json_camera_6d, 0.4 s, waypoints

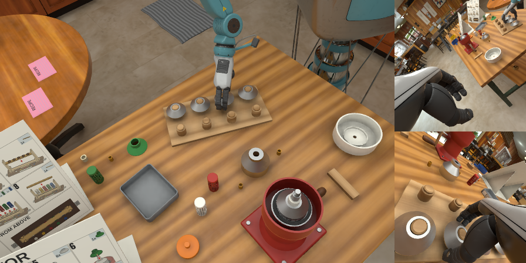R 90 -109 990, 9 58 81, -28 80 -54, 61, tips 15 8 124, 23 85 126, 7 85 126. L 846 -230 610, 9 56 82, 76 -57 30, 28, tips 15 -26 124, 24 -68 125, 6 -68 125. Base. Camera 788, -10 -56 -82
{"right": {"position": [0.090, -0.109, 0.990], "rotation": [0.957, 0.178, -0.229, -0.277, 0.796, -0.539], "gripper": 0.061, "thumb": [0.015, 0.008, 0.124], "index": [0.023, 0.085, 0.126], "middle": [0.007, 0.085, 0.126]}, "left": {"position": [0.846, -0.230, 0.610], "rotation": [-0.640, -0.599, 0.482, 0.763, -0.570, 0.304], "gripper": 0.028, "thumb": [0.015, -0.026, 0.124], "index": [0.024, -0.068, 0.125], "middle": [0.006, -0.068, 0.125]}, "base": [0.000, 0.000, 0.000]}

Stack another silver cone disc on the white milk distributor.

{"right": {"position": [0.087, -0.126, 0.964], "rotation": [0.957, 0.178, -0.229, -0.277, 0.796, -0.539], "gripper": 0.058, "thumb": [0.015, 0.010, 0.124], "index": [0.023, 0.084, 0.126], "middle": [0.007, 0.083, 0.126]}, "left": {"position": [0.846, -0.230, 0.610], "rotation": [-0.640, -0.600, 0.481, 0.763, -0.570, 0.304], "gripper": 0.028, "thumb": [0.015, -0.026, 0.124], "index": [0.024, -0.068, 0.125], "middle": [0.006, -0.068, 0.125]}, "base": [0.000, 0.000, 0.000]}
